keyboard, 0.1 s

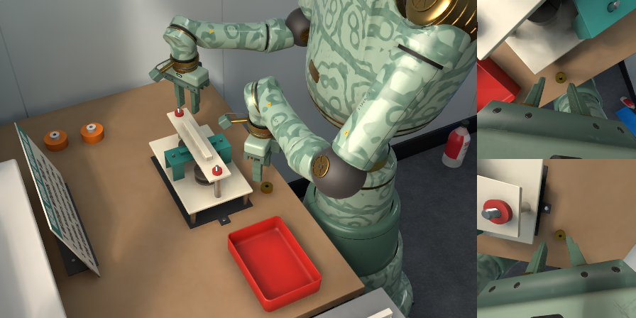R -129 967 1209, 0 100 0, -80 0 60, 38. L 53 976 985, 0 100 1, 38 -1 92, 44. Base. Camera 1059, 0 69 72, 100 0 0

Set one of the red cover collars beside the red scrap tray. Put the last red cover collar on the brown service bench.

R> a1 r11 s5 e1 L> a5 r9 s3 x6
